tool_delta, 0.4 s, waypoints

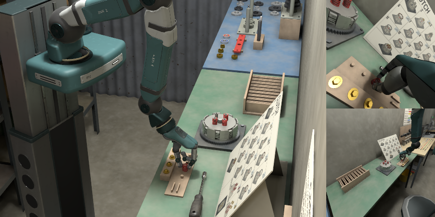R 50 1010 1375, -3 100 -9, 95 0 -33, 5, tips 15 32 125, 16 61 126, 7 43 74. Base. Camera 1041, -1 50 86, 100 2 0

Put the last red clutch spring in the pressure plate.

R499500491500500500495t501508497i501493497m500500497 B500500500
